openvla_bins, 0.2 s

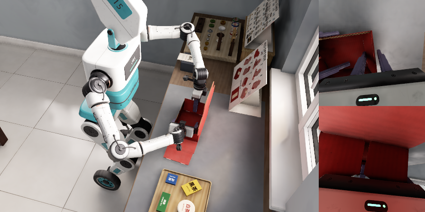R 156 93 1656, 27 -23 93, -95 -22 22, 110. L 217 8 1705, -1 69 73, 34 -68 65, 38. Base. Camera 1298, 2 -68 -74

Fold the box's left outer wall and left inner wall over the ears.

128 128 128 128 128 128 214 128 128 128 127 128 129 0 128 128 128
